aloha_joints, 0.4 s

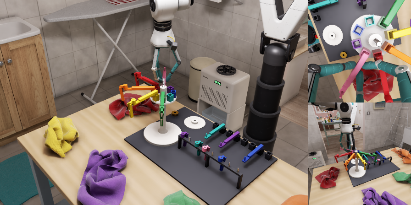R joints 104 49 -110 117 95 -80 116, 510 -208 220, -5 -3 -100, 65 -76 -1, 12, tips 0 -14 199, 10 6 198, -10 6 199. Torso joints 487. Base. Camera 1308 514 803, -61 -58 -54, -69 72 0
[1.807, 0.855, -1.917, 2.044, 1.664, -1.401, 2.018, 0.07, 0.000, -0.014, 0.199, 0.010, 0.006, 0.198, -0.010, 0.006, 0.199, 0.487, 0.000, 0.000, 0.000]

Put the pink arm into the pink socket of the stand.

[1.816, 0.862, -1.912, 2.052, 1.672, -1.411, 2.017, 0.07, 0.000, -0.015, 0.199, 0.011, 0.006, 0.198, -0.011, 0.006, 0.199, 0.487, 0.000, 0.000, 0.000]
